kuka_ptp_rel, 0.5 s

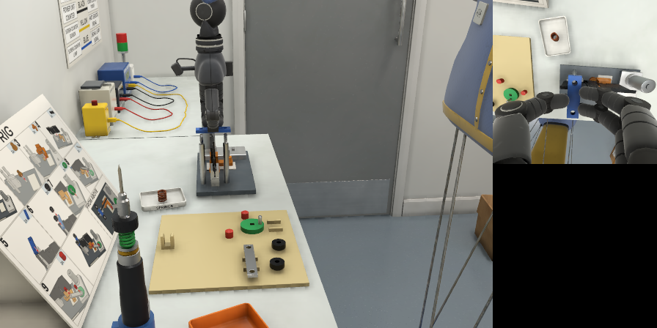R joints 117 29 -126 114 -61 13 -104, 699 -137 153, -1 0 -100, 8 -100 0, 14, tips 0 -21 159, 15 16 161, -15 16 161. Torso joints 688. Camera 622 989 520, 0 -93 -38, -100 0 -1

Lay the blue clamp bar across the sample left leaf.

PTP_REL {A1 -0.37, A2 -1.12, A3 -0.27, A4 -0.61, A5 -0.90, A6 0.42, A7 0.48}
GRIP(0.0)
